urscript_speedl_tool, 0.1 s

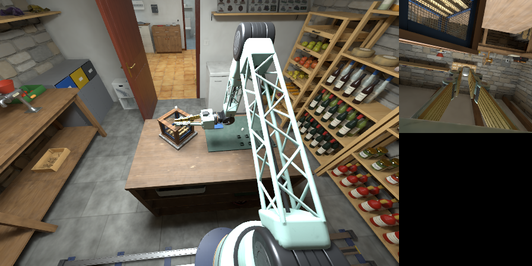R -144 611 674, -99 7 -9, 9 3 -100, 18. Base. Head -5 47. Camera 1707, 0 73 69, 100 0 0

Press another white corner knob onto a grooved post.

speedl(in_tool([0.055, 0.006, 0.031, 0.03, -0.10, 0.03]), a=5)
rq_move(255)
set_base([0.000, 0.000, 0.00])
set_head([0.00, 0.00])
